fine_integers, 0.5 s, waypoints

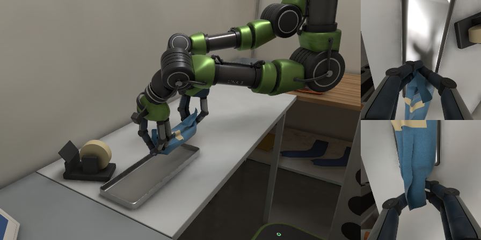R 376 246 80, -1 12 -99, 99 10 0, 0, tips 0 -6 145, 12 8 146, -12 4 147. L 355 452 80, 0 0 -100, 99 10 0, 0, tips 0 3 146, 12 -3 147, -12 -9 147. Base. Camera -134 979 470, 56 -73 -39, -79 -61 1
37599,24625,7971,-20435,-22595,-1264,0,0,-636,14526,1152,765,14621,-1151,440,14676,35532,45162,7994,21072,23297,31,0,0,276,14561,1152,-349,14667,-1152,-939,14741,0,0,0

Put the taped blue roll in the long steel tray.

37600,24631,7991,-20429,-22601,-1263,0,0,544,14018,1151,19,14299,-1151,-531,14226,35520,45143,8028,21066,23296,27,0,0,-837,13970,1152,456,14273,-1152,71,14283,-105,844,0
